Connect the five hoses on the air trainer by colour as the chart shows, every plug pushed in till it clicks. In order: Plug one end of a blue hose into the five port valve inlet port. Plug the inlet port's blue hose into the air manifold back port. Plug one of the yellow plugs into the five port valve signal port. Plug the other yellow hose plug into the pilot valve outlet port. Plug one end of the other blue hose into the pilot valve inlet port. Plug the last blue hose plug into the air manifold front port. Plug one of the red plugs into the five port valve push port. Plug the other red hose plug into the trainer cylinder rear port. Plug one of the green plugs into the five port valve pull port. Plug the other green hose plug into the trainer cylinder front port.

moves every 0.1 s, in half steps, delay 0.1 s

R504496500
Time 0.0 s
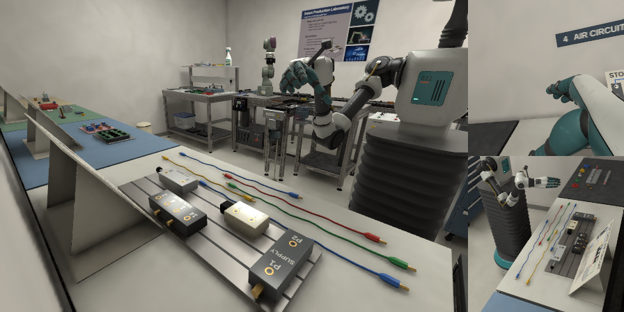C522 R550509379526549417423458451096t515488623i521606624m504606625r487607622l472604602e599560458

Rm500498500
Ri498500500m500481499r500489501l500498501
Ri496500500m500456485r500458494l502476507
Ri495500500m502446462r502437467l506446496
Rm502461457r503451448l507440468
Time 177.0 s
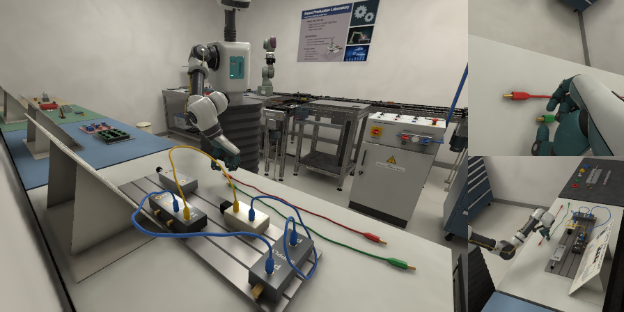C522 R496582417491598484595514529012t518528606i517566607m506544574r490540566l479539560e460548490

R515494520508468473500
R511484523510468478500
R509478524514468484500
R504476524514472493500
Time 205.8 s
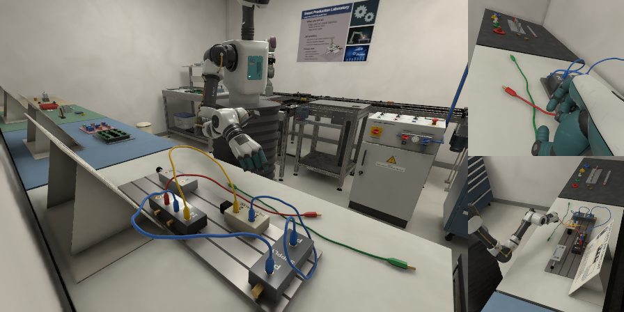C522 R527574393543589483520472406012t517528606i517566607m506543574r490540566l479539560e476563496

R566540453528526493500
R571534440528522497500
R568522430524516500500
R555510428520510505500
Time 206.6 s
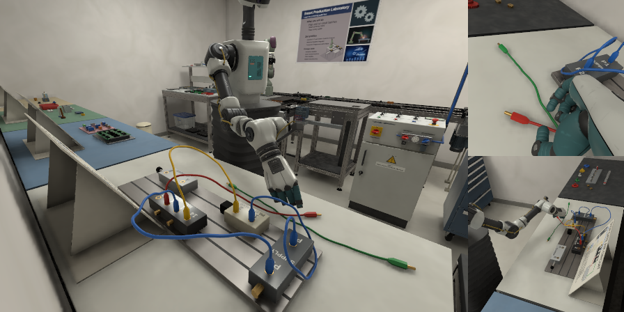C522 R546582371542591500503498400012t517528606i517566607m506543574r490540566l479539560e503546473

R499494502500502500500
R501494503
hold
hold
hold
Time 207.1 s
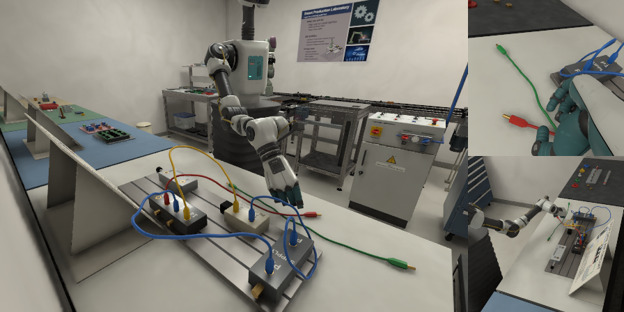C522 R546582371542591499502499400012t517528606i517566607m506543574r490540566l479539560e503546473

hold
R499496502
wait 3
R516508503500490500500
R533520504500478500500
R544532505500474500500
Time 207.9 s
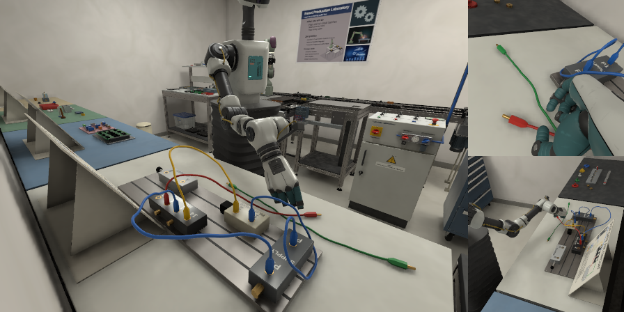C522 R548583371542591501506499400012t517528606i517566607m506543574r490540566l479539560e504544472

R540536503498478499500
R529538504498486499500
R517534506
R506524505
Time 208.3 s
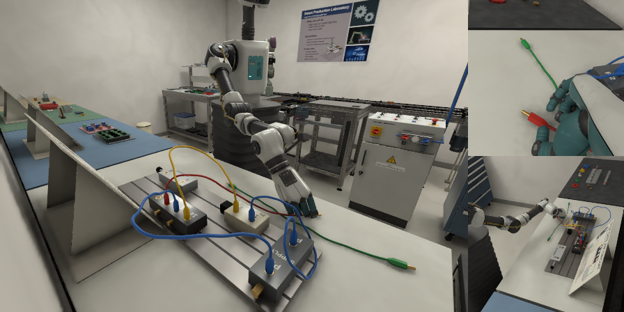C522 R555591371542591507519498402012t517528606i517566607m506543574r490540566l479539560e508540469

R503514503
hold
hold
hold
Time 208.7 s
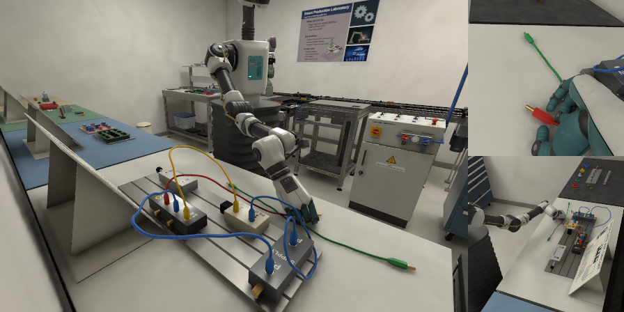C522 R555594372542591506519498402012t518528606i517566607m506543574r490540566l479539560e508540469

Rt500505500i501495500
hold
R501500503i501495500
Ri500495500
Ri500495500
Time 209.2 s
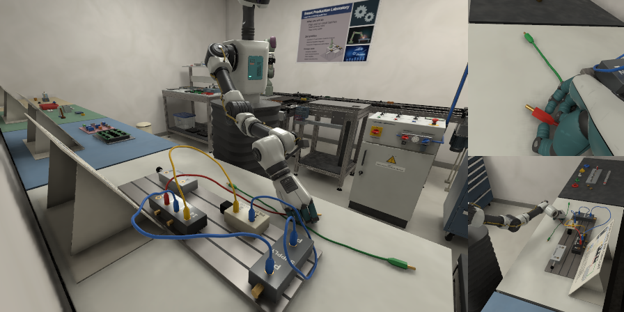C522 R555594371542591506519498402005t518532606i518561608m506543574r490540566l479539560e508539469

R500500504t499498500i500499499
Rt500502499i501498498m500500498r500501498l500501498
Rt500505498i501495497m500500497r500500497l500500497
Rm500500497r500500497l501500497
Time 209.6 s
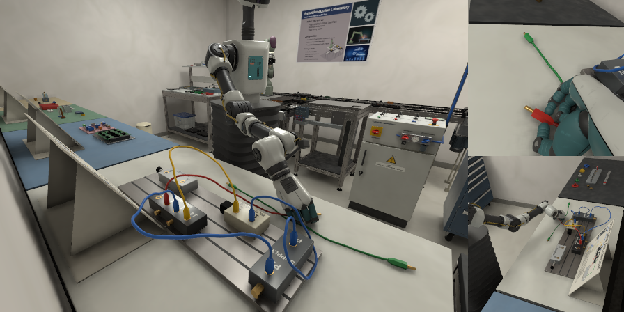C522 R555594371542591506519498402004t518532605i519559607m506544573r490540565l479539559e508540469

Rt500507497i501493497m500500497r500500497l501500497
Rm500500497r500500497
Rt500506498i501493498m500500497r500500497l500500498
Rm500500497r500500497l500500498
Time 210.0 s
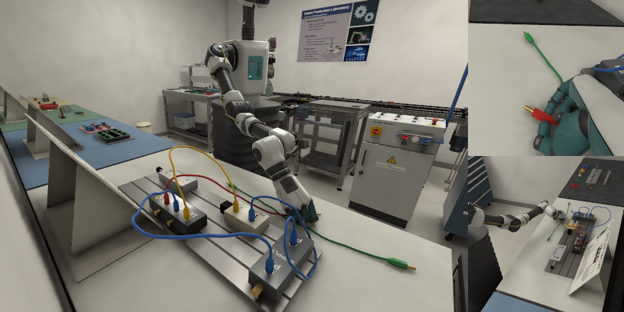C522 R555594372542591506519498402002t518534605i518559607m507544569r490540561l479539555e508540469

R500496504t500508496i502490495m500500497l500500498
R492478507t501516491i503483489m500500497r500501498l500501499
R483456512t503524485i506477483m500501498l500501499
R474440523497500501500t503522486i504479485m500501498l500501499
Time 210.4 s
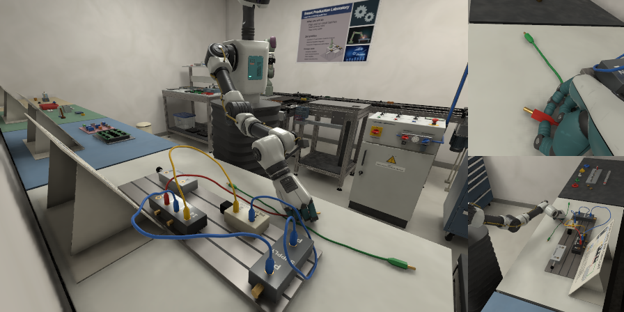C522 R554592372542591507519498402001t518534605i519557607m507544565r490540558l479540553e506542470

R468438540497498503500t502520489i503481488m500501498r499501498l500501498
R464460565492498503500t502517491i503483490m500501498
R462482582489496504500t503519489i504481487l500501499
R459498598487496505500t503521486i504479484r500502499
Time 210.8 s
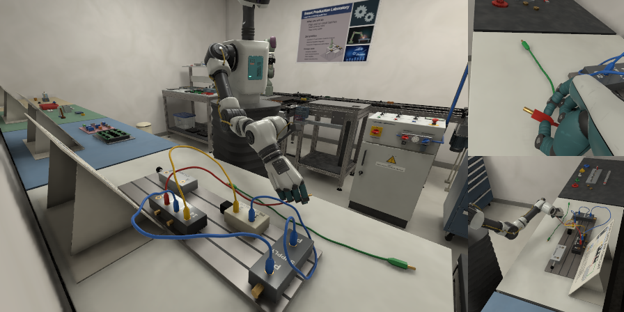C522 R548583381540592503520494402001t518535606i519557608m507545563r490541556l478541551e499554482

R453496597486496507500t504524484i505477482
R436496592485498513500t504525483i506476481
R416494578484498517500
R403494559481496522500
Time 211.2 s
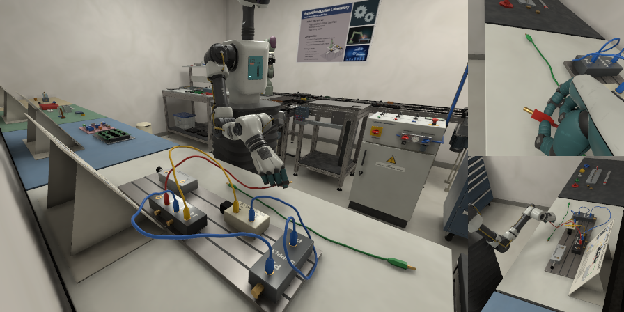C522 R536583399534594494522486403001t518535606i518557609m507545562r490543556l478542551e488565500

R396494544481494527500
R396492529481492531500
R399490519482490534500
R407486510483488536500t504523484i506477482
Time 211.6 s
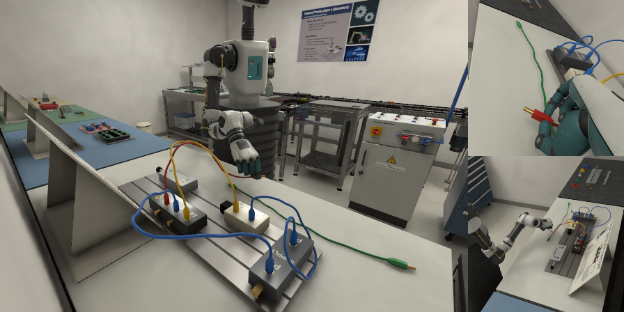C522 R515582407516597482529478407001t518535606i518557609m507545562r490543556l478542551e469566508

R413484506485488537500t503519487i505481485m500500499r500501499l500501499
R420480501486488535500t503515491i504484489m500500498r500501498
R423480495486486535500t502511494i503488492m500500499
R429478492486484535500r499500500
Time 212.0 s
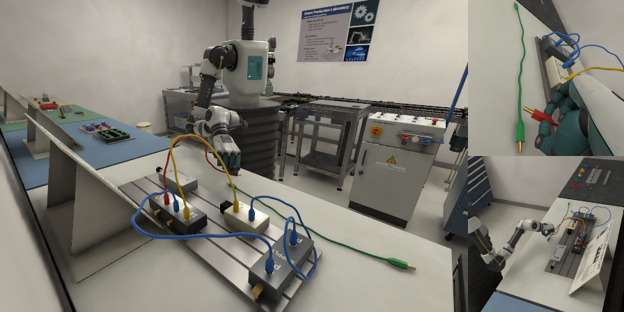C522 R497579407494596473543477412001t518535606i518557609m507546561r490544554l478543550e452561509

R432476491488484536500m500500501r500500501
R438474491488484536500
R441472490488484536500
R441472488488484536500
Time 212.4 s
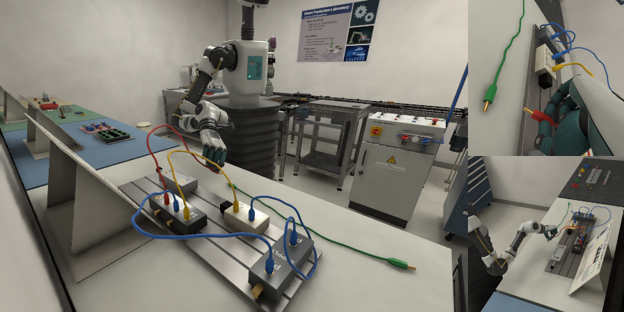C522 R482575405475589463557482420002t518535606i518557608m507545562r490544555l478543550e436552507

R442472487490484535500
R445476486491482533500
R444478483493482534500
R445486481496486529500
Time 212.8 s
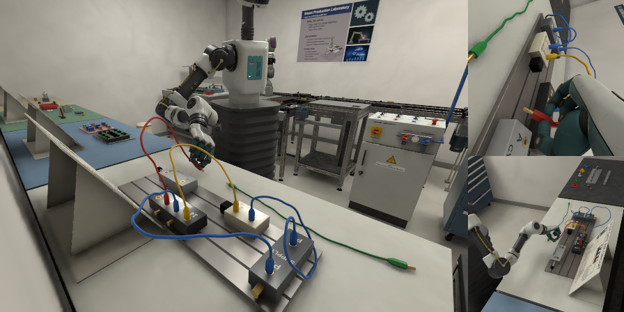C522 R469569402460578453569493428002t518535606i518557608m507546562r490544555l478543550e421537503

R452492480497490521500
R471498487
R490498493
R503498499499500502500
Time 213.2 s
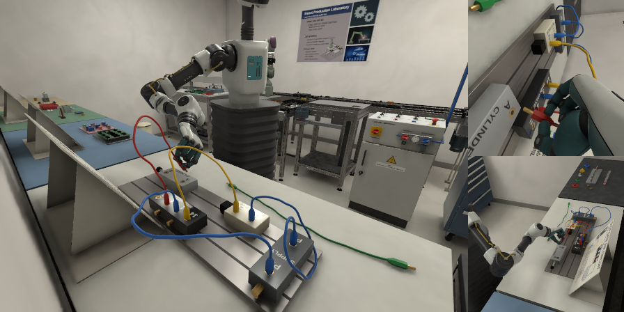C522 R461568398454572449574500433002t518534606i518557608m507546562r490544555l478543550e414525500

R504496500
hold
hold
hold
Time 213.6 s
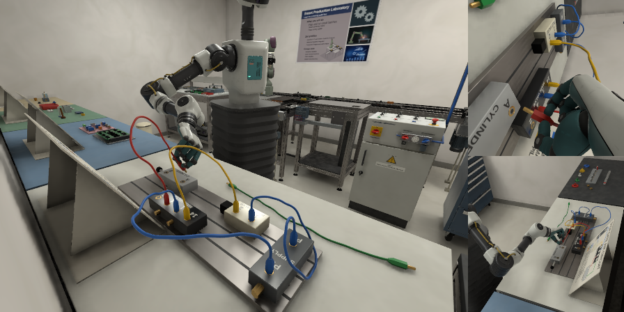C522 R461568398453572448574501433002t518534606i518557608m507546562r490544555l478543550e415526500

hold
R505500498
hold
hold
